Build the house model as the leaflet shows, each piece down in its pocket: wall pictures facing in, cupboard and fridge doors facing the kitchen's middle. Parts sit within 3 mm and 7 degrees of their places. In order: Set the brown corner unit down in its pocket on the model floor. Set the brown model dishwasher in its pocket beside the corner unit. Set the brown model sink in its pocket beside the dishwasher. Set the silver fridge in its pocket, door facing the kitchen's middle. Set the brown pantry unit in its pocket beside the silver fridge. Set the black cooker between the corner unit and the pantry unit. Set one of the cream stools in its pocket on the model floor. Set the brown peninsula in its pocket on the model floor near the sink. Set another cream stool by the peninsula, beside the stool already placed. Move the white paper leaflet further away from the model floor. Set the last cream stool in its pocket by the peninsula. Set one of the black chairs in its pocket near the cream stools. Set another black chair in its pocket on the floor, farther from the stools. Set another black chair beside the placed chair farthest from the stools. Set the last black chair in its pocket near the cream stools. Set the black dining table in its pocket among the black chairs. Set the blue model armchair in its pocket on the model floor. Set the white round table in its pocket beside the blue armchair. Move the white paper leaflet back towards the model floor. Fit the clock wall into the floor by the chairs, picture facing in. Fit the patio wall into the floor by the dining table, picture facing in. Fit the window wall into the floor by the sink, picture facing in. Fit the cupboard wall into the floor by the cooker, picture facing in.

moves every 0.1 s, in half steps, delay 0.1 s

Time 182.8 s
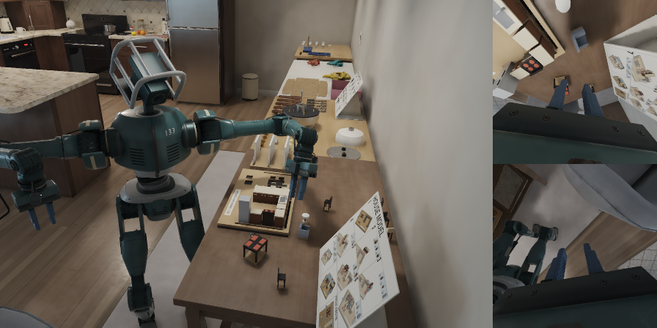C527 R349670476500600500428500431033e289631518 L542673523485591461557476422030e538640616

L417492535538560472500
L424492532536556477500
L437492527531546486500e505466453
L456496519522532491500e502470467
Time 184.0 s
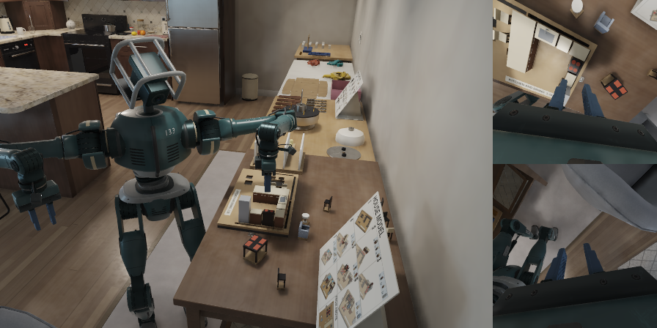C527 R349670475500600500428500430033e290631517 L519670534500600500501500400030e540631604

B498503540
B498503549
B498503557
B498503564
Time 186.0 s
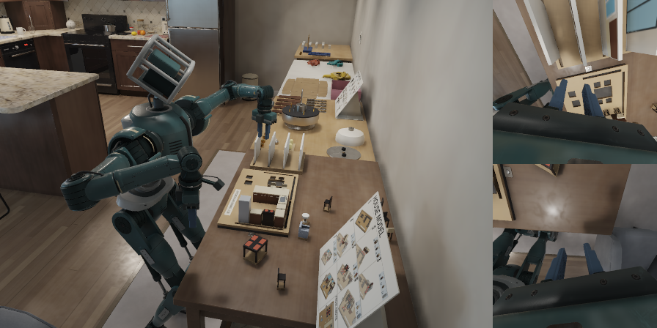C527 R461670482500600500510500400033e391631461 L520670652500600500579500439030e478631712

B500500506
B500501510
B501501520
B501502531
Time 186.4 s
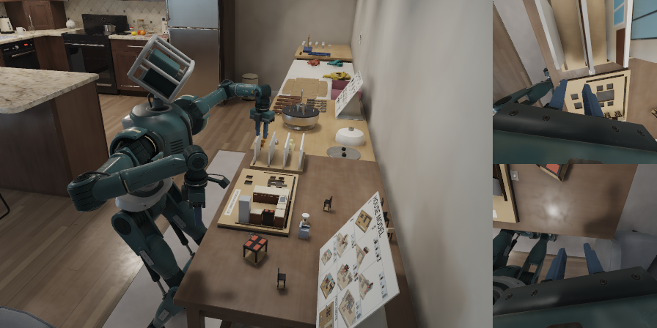C527 R464670484500600500513500401033e395631461 L518670655500600500581500441030e475631714

B501503542
B501504551
B501504559
B501504566
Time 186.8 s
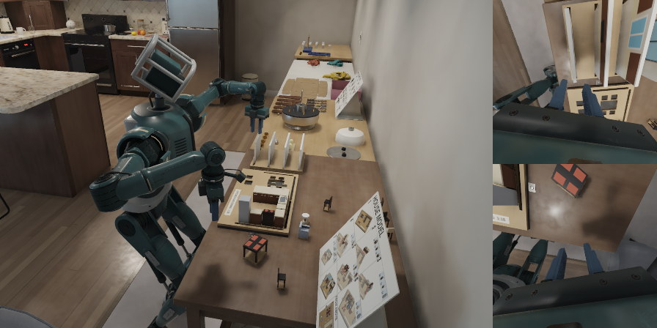C527 R477670492500600500524500403033e411631461 L512670669500600500587500451030e461631722

B501504572
B501505576
B502505579
B502505581
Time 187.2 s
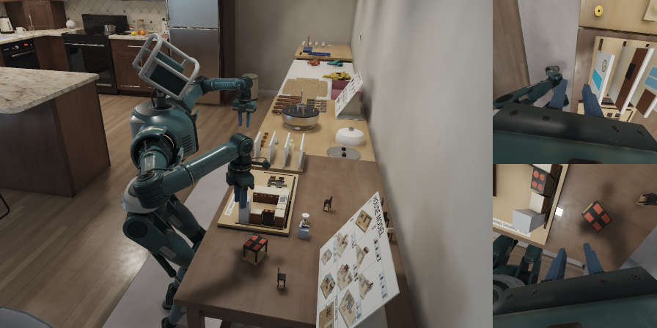C527 R498670510500600500544500410033e440631467 L495670690500600500595500470030e435631732

B501505582
B501506582
B502505579
B502505574
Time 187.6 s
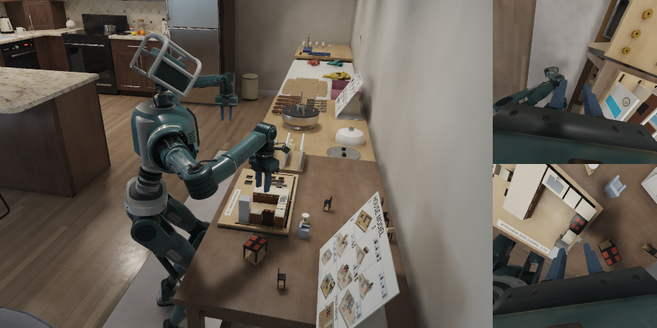C527 R517670537500600500564500423033e471631480 L471670710500600500600500494030e403631737

B501504569
B501504563
B501504556
B501503547
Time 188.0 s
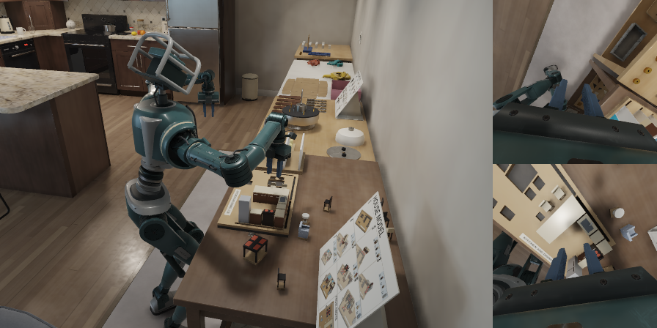C527 R528670562500600500579500438033e495631498 L447670723500600500599500515030e375631734

B501502538
B501502528
B500502518
hold
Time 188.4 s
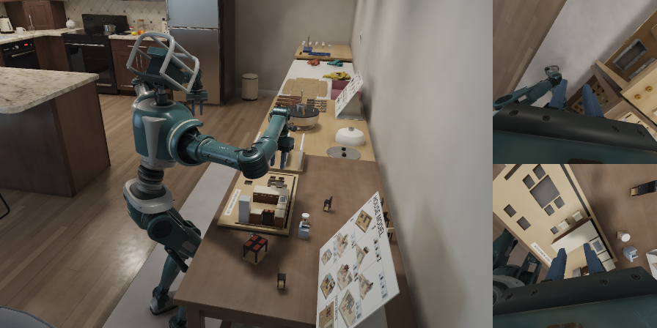C527 R532670578500600500585500448033e507631510 L433670728500600500597500526030e360631730

hold
hold
hold
hold
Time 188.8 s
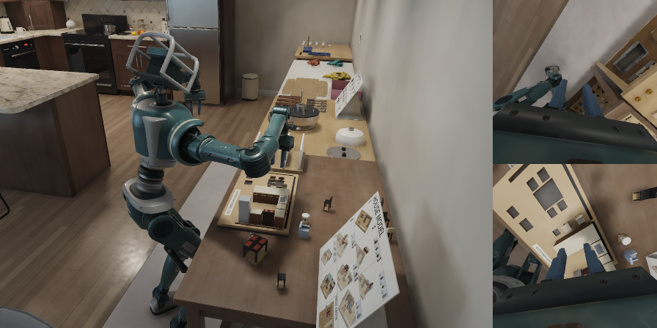C527 R532670579500600500586500449033e508631511 L431670728500600500596500527030e358631730

hold
hold
R522506485500508494510
R548512468499518487500
R575518449499530481500
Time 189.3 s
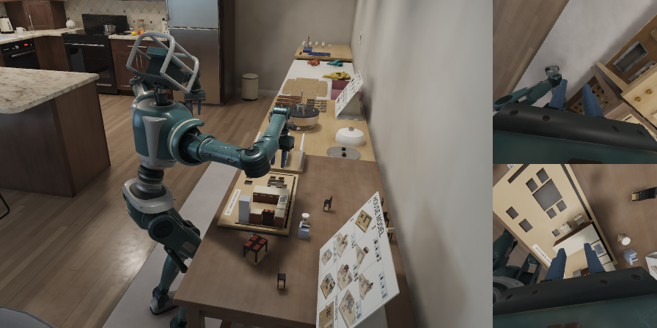C527 R534671578501600500585499447039e507632510 L431670728500600500596500527030e358631730

R594522437501536476500
R604524431502540473500
R608524430504542471500
R610524429505542470500
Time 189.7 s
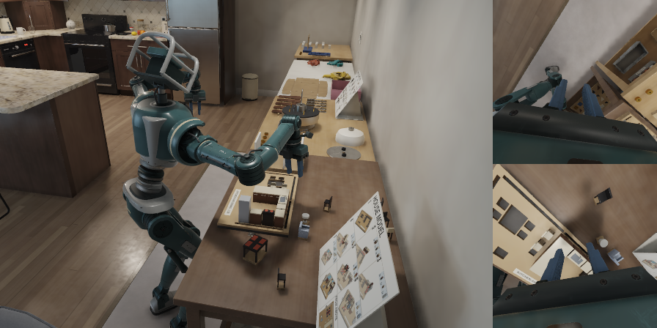C527 R552675566517599498568487428043e503636506 L431670728500600500596500527030e358631730

R609524427507540469500
R609524427509540468500
R609524427511540468500
R609524427515540468500
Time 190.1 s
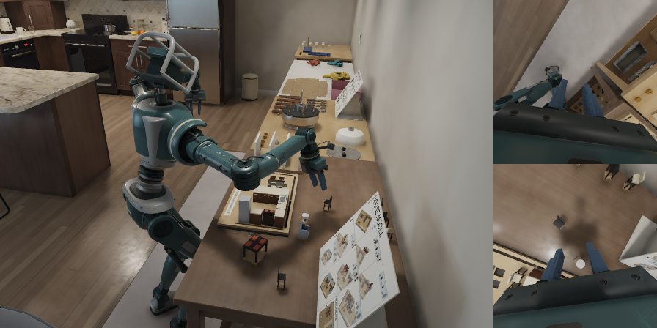C527 R574680550536593495540479411043e500639503 L431670728500600500596500527030e358631730

R609522427517538467500
R608522430517536467500
R608520430519534467500
R605520433522532468500
